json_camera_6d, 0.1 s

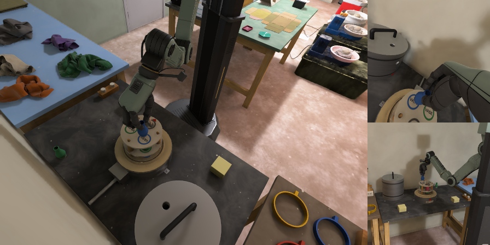R -147 -2 657, -7 63 77, -62 58 -53, 14, tips 20 38 149, 31 70 150, 8 72 150, -13 51 70. Base. Camera 816, 8 -63 -78
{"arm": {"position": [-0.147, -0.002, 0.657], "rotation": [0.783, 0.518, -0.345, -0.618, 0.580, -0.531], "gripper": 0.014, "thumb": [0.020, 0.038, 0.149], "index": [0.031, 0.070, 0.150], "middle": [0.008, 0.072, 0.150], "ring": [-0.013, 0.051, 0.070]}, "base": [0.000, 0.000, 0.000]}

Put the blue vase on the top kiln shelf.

{"arm": {"position": [-0.147, 0.000, 0.659], "rotation": [0.783, 0.518, -0.345, -0.618, 0.579, -0.532], "gripper": 0.000, "thumb": [0.020, 0.043, 0.148], "index": [0.031, 0.068, 0.150], "middle": [0.008, 0.068, 0.148], "ring": [-0.013, 0.051, 0.069]}, "base": [0.000, 0.000, 0.000]}
